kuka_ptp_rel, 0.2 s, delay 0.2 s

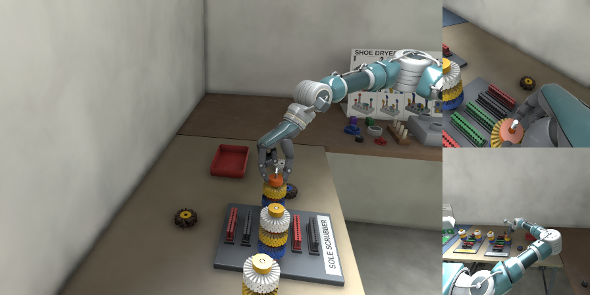R joints 112 58 -115 95 107 -42 25, 603 -176 129, -9 36 -93, 97 23 -1, 18, tips 15 23 124, 15 66 125, 7 45 63, -10 42 56, -22 41 51. Torso joints 593. Base. Camera 649 488 538, 12 -88 -45, -99 -13 1

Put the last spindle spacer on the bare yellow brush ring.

PTP_REL {A1 0.00, A2 0.09, A3 -0.01, A4 0.11, A5 -0.06, A6 0.02, A7 0.03}
GRIP(2.6)
